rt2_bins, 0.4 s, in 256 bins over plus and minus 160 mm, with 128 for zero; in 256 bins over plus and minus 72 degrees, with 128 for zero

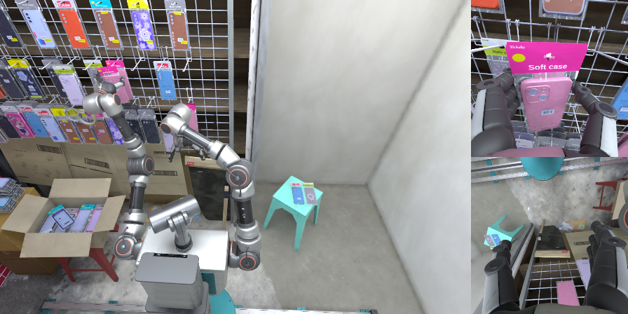R 408 40 1165, 0 0 -100, 0 100 0, 126, tips 0 -75 145, 23 74 147, 0 74 147, -23 74 147. L 667 420 1414, 100 8 0, 8 -100 0, 69, tips 0 46 145, 23 -41 146, 0 -41 146, -23 -41 147. Base. Camera -470 -235 1995, 73 4 -68, 6 -100 0

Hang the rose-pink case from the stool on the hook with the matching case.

0 128 128 128 128 128 128 0 128 128 128 128 128 128 128 128 128 128 128 128 146 129 123 128 128 128 145 128 128 128 128 128 128 128 128 128 128 128 128 128 128 128
